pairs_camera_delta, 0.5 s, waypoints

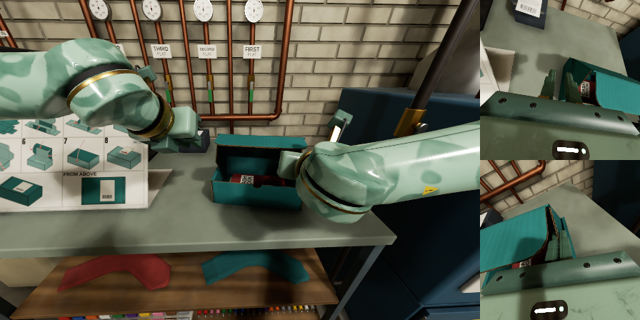R 142 8 386, 15 -7 99, 98 16 -14, 2. L -115 -41 380, 17 19 97, 99 -5 -16, 19. Base. Head 5 28. Camera 1155, 0 -88 -47

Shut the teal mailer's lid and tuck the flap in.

R: position x=+1 y=+0 z=+1 rotation rx=+0.0 ry=-0.2 rz=+0.2 grip=-2 | L: position x=+55 y=-47 z=+91 rotation rx=-18.0 ry=+5.4 rz=-2.3 grip=-19 | base forward=+0 left=+0 turn_left=+0.0
